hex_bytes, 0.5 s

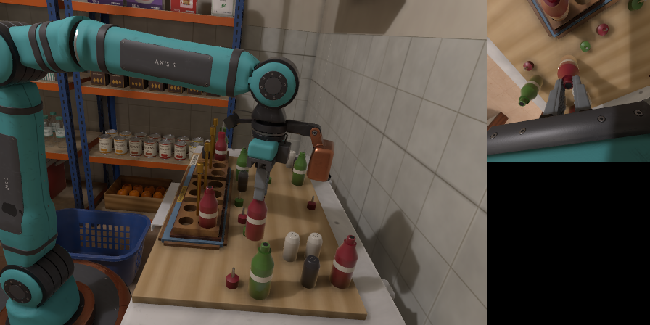R 64 304 564, 0 100 0, 29 0 96, 15. Camera 472, 4 39 92, 100 -9 0

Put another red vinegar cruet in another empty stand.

BDAD59763800800800ED1
